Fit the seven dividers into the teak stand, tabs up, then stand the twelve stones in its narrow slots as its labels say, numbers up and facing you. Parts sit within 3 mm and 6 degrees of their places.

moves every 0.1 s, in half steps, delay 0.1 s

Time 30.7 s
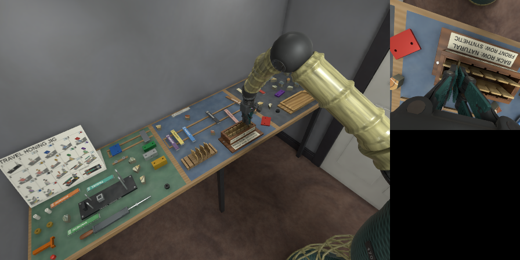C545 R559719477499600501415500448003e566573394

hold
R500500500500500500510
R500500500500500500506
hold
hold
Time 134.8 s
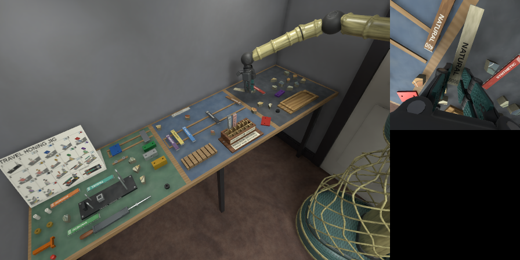C545 R579716556515598490560499580024e678610542

R493468440488438474500
R493468440493438472500
R492468442497438471500
R492468442499440469500
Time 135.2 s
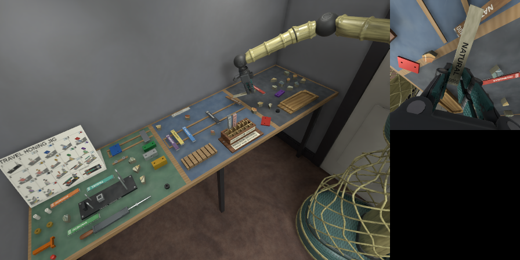C545 R577709544537593493518500598024e666609534

R493468440501440470500
R491466439505438470500
R491466439509438471500
R491466439511440472500
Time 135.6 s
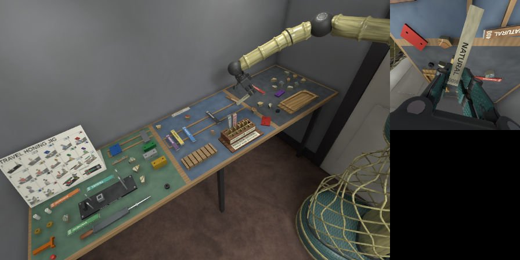C545 R576702532554583515473500596024e654604524

R490466441515440472500
R488466441519440475500
R487466439520440479500e453432435
R487466439522438482500e455426431
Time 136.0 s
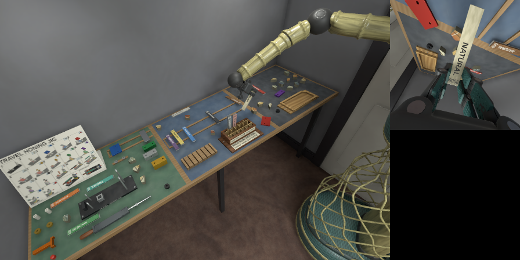C545 R574695520555568549434500575024e644595513

R487466439523440484500e463438436
R487470439525440486500e468446439
R484472440524440490500
R485474438526440492500
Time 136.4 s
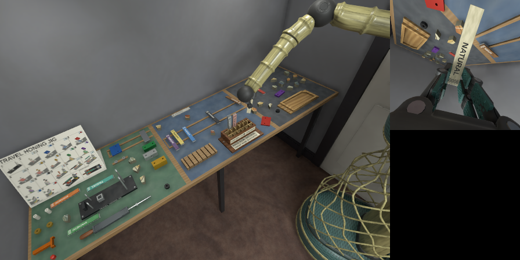C545 R571688507532551580407500537024e636581499

R483474436525440496500
R483478436525440498500
R481480436524438502500e487468457
R479482433523438506500e489474459
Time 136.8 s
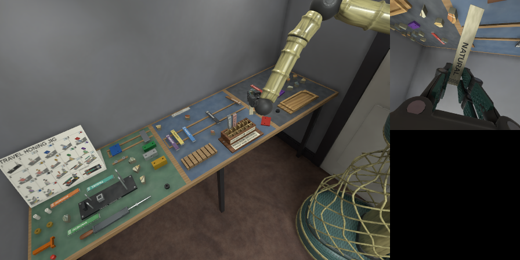C545 R567683493493533594400501492024e631570485

R482488440525444509500
R486496453528456511500
R490508468532470516500
R493524484531486518500e467564456
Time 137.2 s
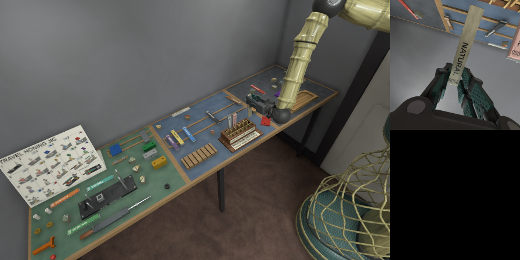C545 R563680481454514588412500453024e627566474

R496532497526498515500e475580481
R502534502515500509500
R504526501507500505500
R503512496
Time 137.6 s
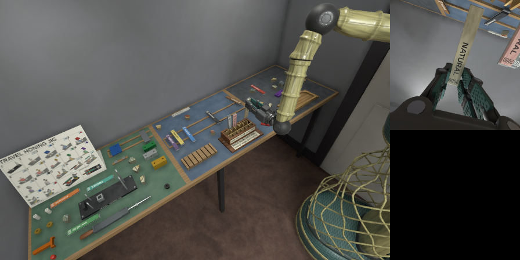C545 R562686479448493585415501448024e622580468

hold
hold
hold
R500502500
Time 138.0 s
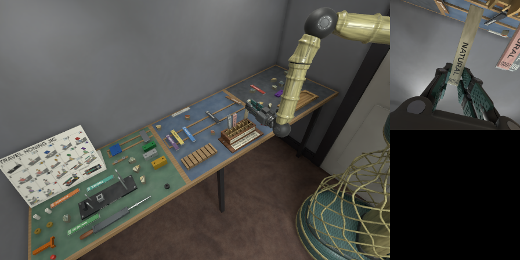C545 R563688479448491585415500448024e621582467

R500506500
R500508500
R500510500
R502510500
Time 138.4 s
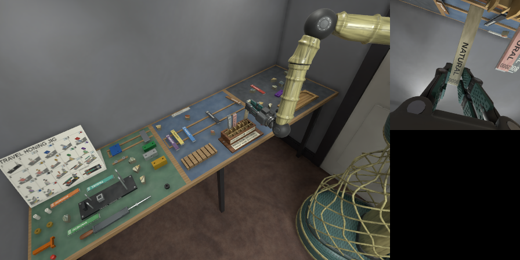C545 R563689479448491585415500448024e621583467

R502508498
R500506498
R500508498
R502508498
